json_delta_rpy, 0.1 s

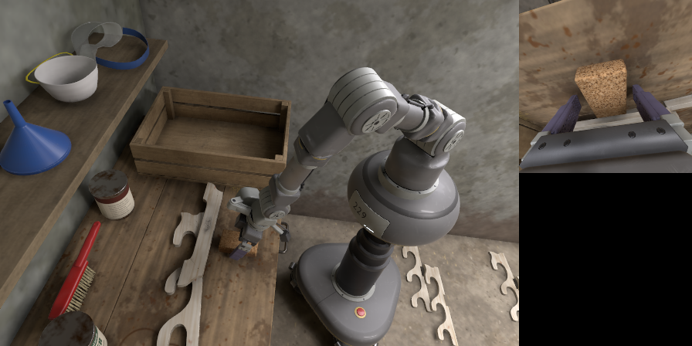R 519 -139 824, 30 -26 -92, 65 76 0, 94. Camera 789 323 1690, -39 -56 -73, -85 53 5

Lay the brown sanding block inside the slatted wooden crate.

{}
